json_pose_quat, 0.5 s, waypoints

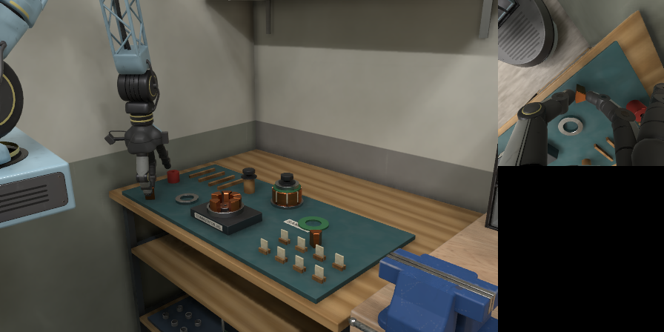R 487 270 54, 3 3 -100, 63 77 4, 16, tips 0 -22 176, 30 124 158, 0 17 178, -30 123 158. Camera -25 -826 497, 59 74 -32, 78 -63 -3
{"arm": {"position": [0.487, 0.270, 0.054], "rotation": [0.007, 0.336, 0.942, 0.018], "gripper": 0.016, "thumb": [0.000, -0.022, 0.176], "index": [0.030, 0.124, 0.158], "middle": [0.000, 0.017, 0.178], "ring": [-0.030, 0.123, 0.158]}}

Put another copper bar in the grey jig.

{"arm": {"position": [0.490, 0.256, 0.081], "gripper": 0.000, "thumb": [0.000, -0.012, 0.172], "index": [0.030, 0.108, 0.169], "middle": [0.000, 0.003, 0.173], "ring": [-0.030, 0.108, 0.169]}}
